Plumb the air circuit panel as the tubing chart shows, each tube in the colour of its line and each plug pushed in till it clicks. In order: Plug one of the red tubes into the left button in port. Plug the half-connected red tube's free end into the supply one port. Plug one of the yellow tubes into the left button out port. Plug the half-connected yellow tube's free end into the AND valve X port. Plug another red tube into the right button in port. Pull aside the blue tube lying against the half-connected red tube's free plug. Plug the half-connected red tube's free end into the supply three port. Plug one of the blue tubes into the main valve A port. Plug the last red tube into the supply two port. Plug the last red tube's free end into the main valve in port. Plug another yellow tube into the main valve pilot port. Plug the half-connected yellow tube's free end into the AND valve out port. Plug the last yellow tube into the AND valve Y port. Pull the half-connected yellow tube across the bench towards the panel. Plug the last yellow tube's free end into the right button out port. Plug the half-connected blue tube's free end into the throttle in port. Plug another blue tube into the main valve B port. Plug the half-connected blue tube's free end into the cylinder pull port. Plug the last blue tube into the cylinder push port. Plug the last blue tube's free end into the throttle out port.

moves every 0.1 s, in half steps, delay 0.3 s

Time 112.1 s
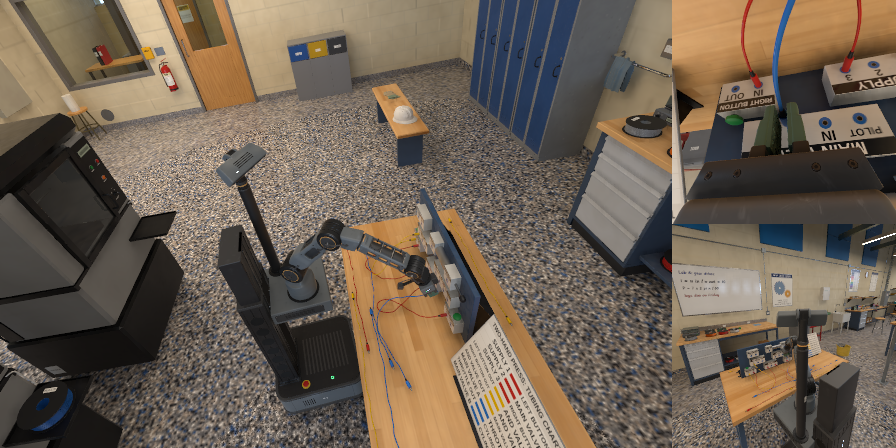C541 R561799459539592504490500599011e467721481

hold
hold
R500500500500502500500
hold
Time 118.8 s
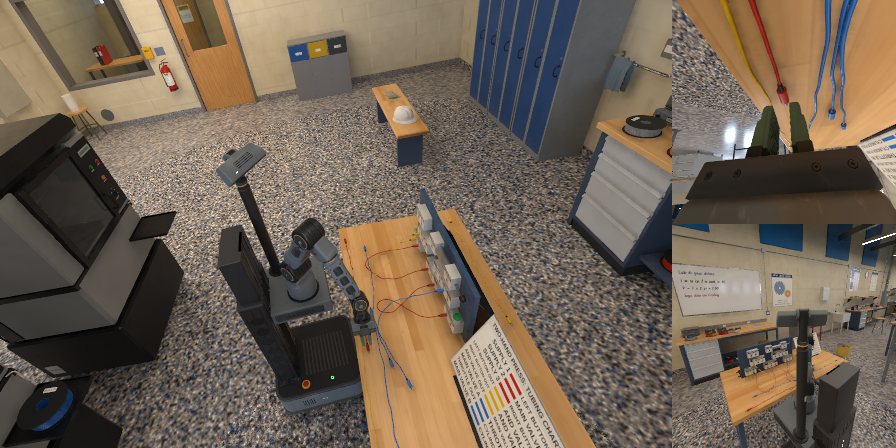C541 R487828425505592461599500513017e447711474

hold
R499506498500500500483
hold
hold
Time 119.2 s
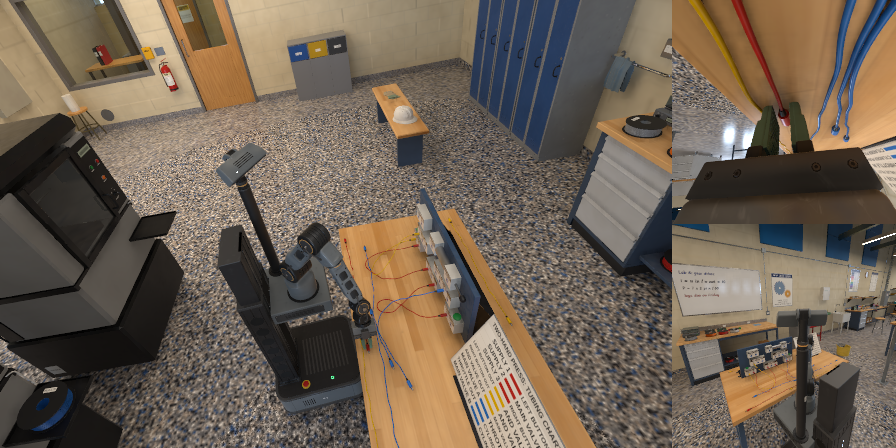C541 R487834426505592461599500513016e451714471

hold
hold
hold
hold
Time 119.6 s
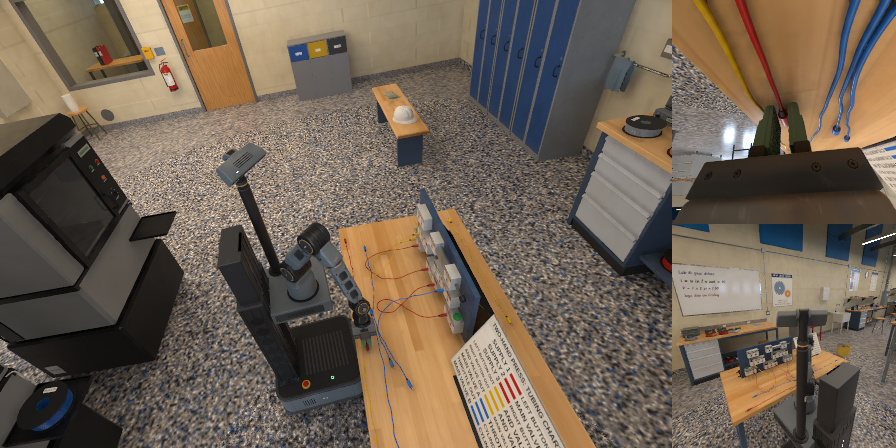C541 R487834426505592461599500513012e451714471

hold
R505474504500496500500
R507440510500492500500
R511412527500482500500
R517404544500472500500
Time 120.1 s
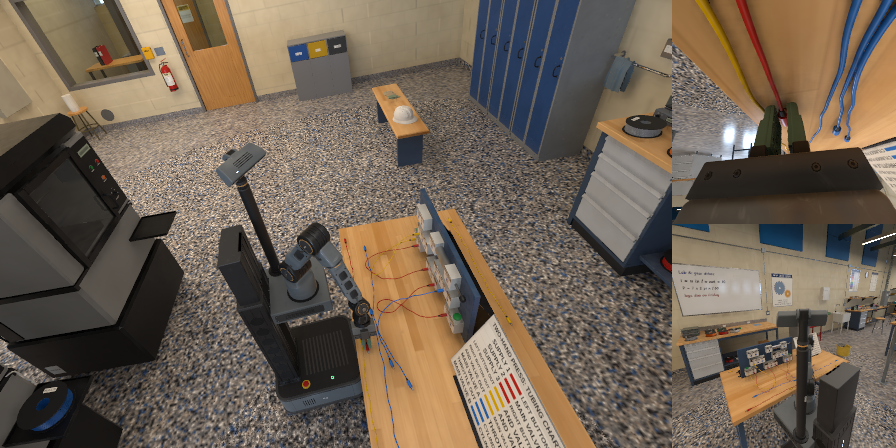C541 R487832426505592461599500514011e450713472

R518402553500464500500
R521404556500462500500
R524412558502462499500
R530424559503462501500
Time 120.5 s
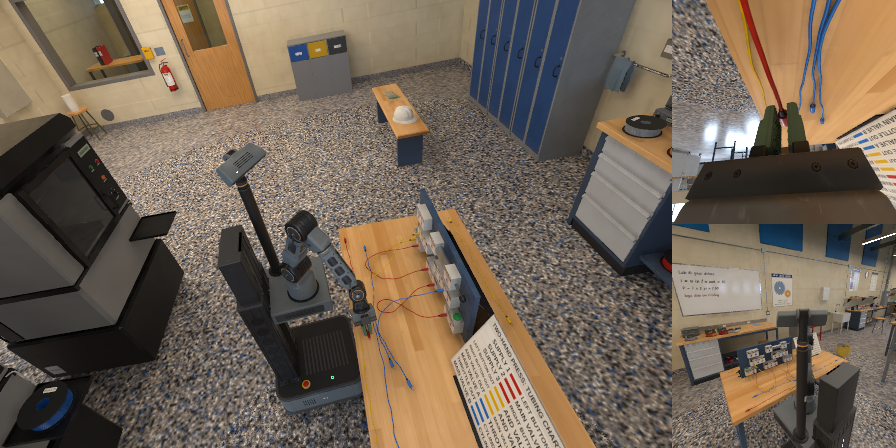C541 R490812434513592462595500533011e436704485

R538442561501460502500
R547460563500460500500
R554482563500460500500
R561500563502460499500
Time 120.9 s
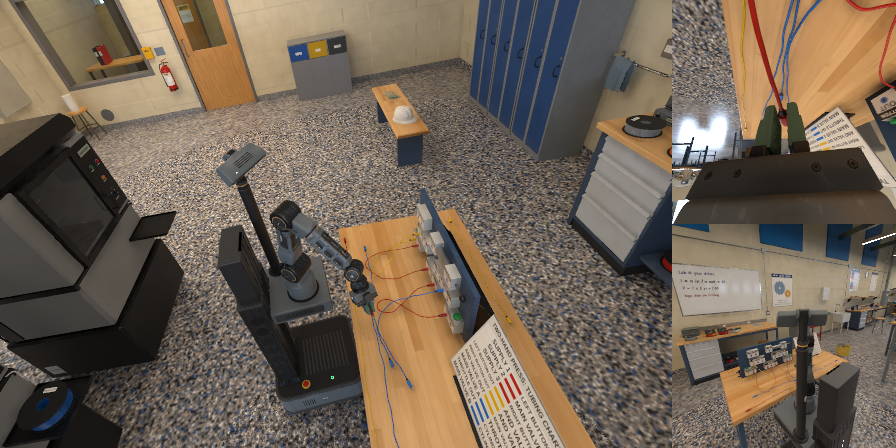C541 R497796447523592468582500558011e424701494

R569520564502460499500
R575532565500462500500
R575542565500462500500
R578546566502460499500
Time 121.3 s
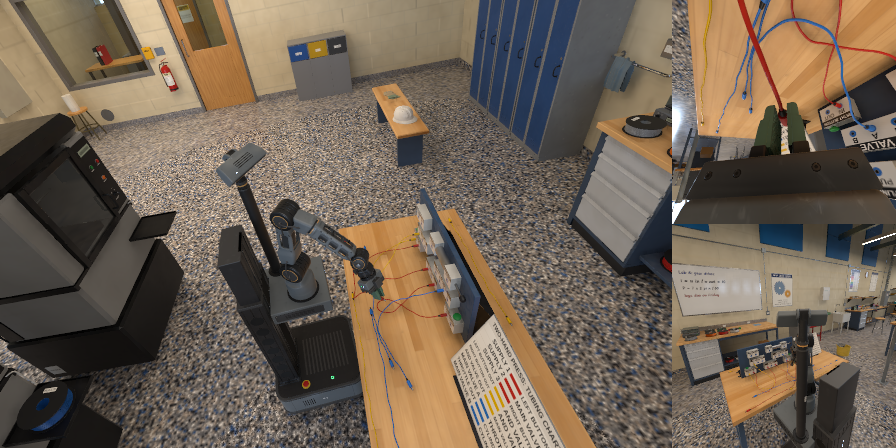C541 R509795460532592476561500579011e427701494

R578546566502460499500
R579546568502460499500
R577546569500460500500
R576546567500460500500
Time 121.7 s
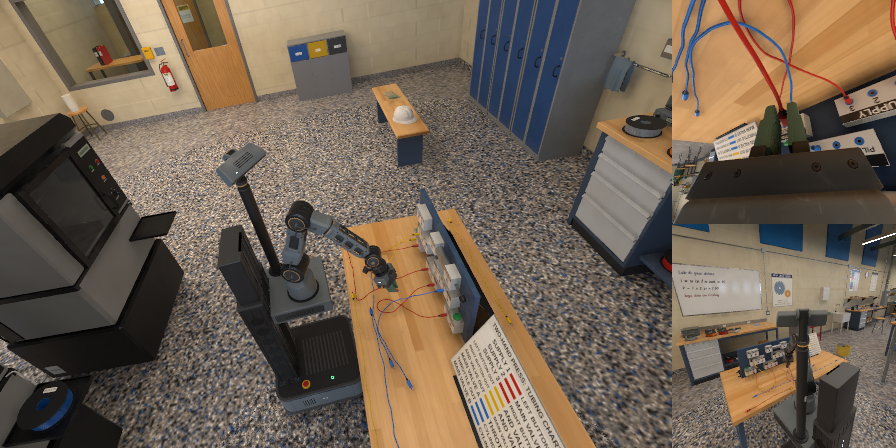C541 R524803472536592484540500592011e438704493

R576546567502460499500
R574546564502462499500
R566540552501470497500
R560532539501478497500
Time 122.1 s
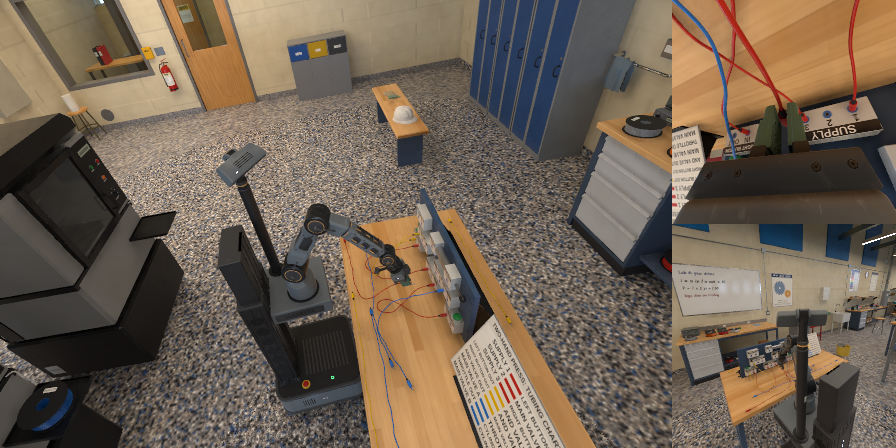C541 R542814489539592497508500600011e458713495

R549522523500488500500
R537516512500494500500
R519508504
hold
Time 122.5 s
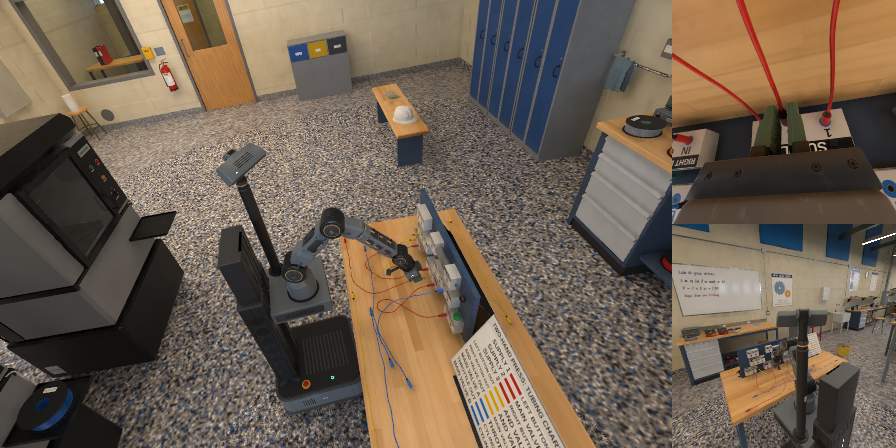C541 R555821497539592504491500600011e469722497

hold
hold
hold
hold
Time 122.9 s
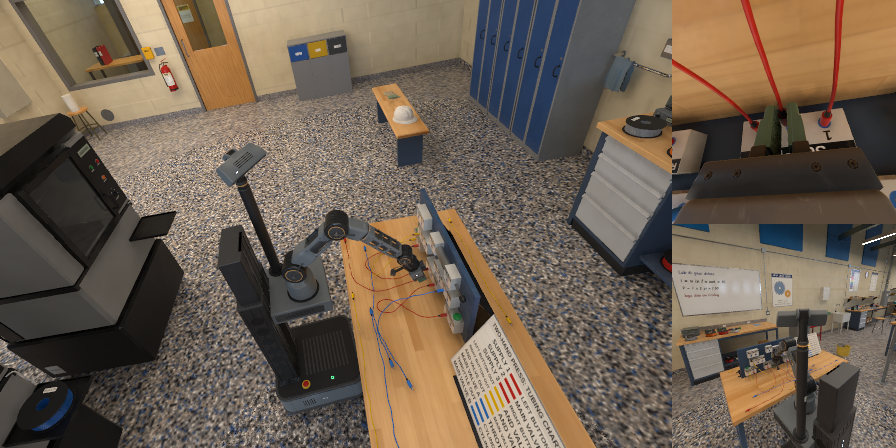C541 R557822498540592504490500599011e471723497

hold
R506500506
R514500510
R516500509
R515500504
R516500502
R518500502
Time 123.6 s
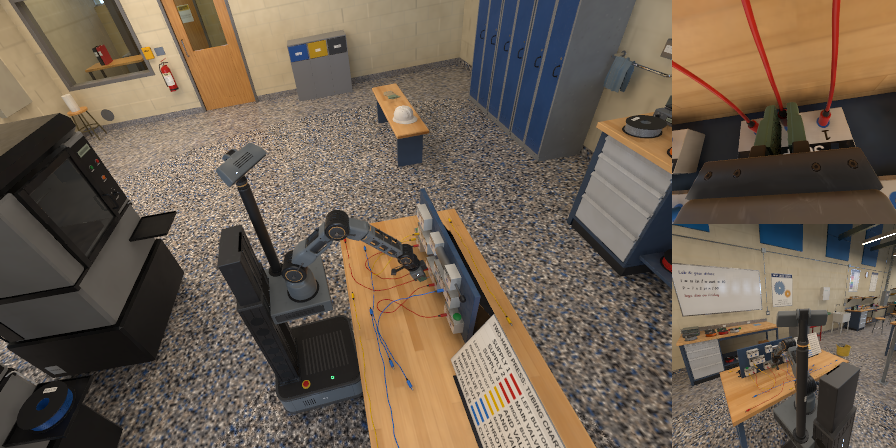C541 R559822499540592504490500599011e472724497

R520500501
R523498502
R520498501
R513498501
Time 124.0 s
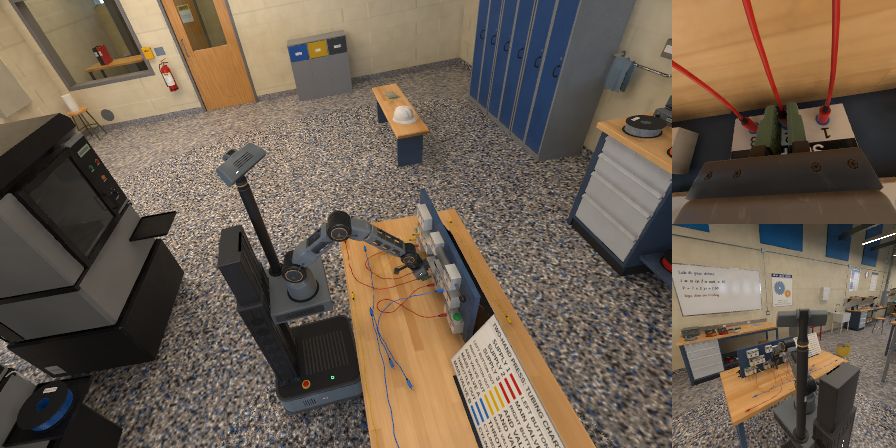C541 R562822499539592504490500599011e474726498

R504498499
R497498499
hold
hold
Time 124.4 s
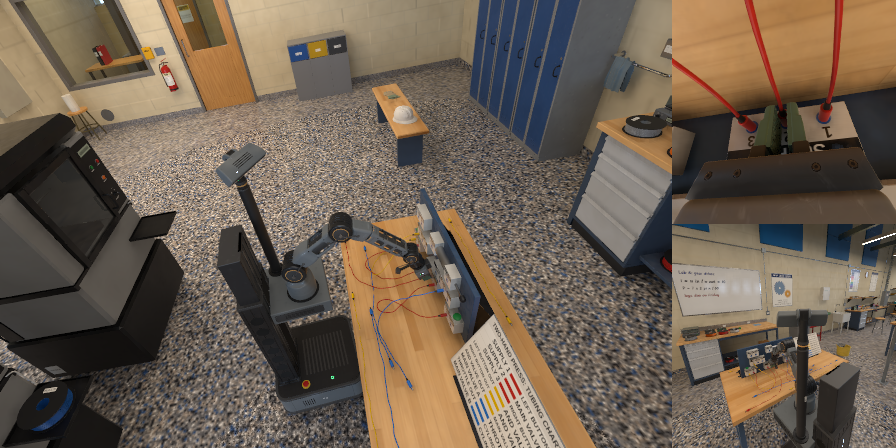C541 R563822499538592504490500599011e475727498

R499498498500500500514
R500498500500500500508
hold
hold
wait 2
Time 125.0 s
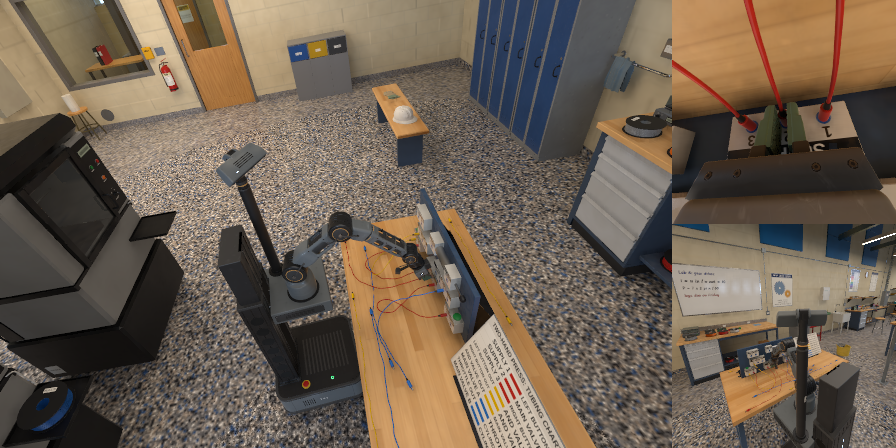C541 R563822499540592504490500599011e475727498

hold
R497496499
R482476505500498500500
R461458514500492500500
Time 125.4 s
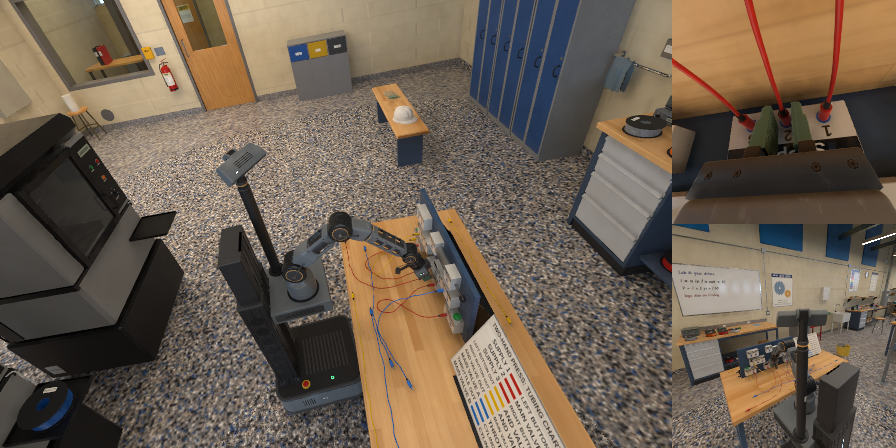C541 R563822499540592504490500599019e474727498

R438466537500480500500
R419488559501468502500
R410502570499462503500
R408504571500462500500
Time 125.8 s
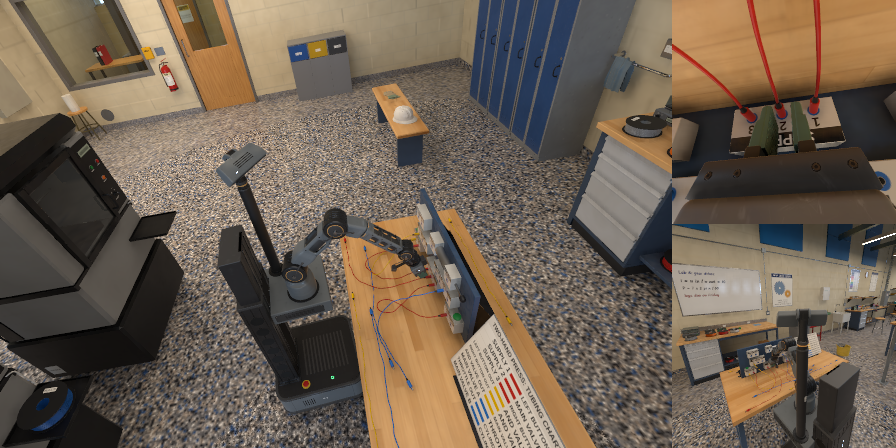C541 R555816503540592507483500599019e467720499

R410506570500462500500
R409506573500462500500
R409506573501460502500
R409504573501460502500
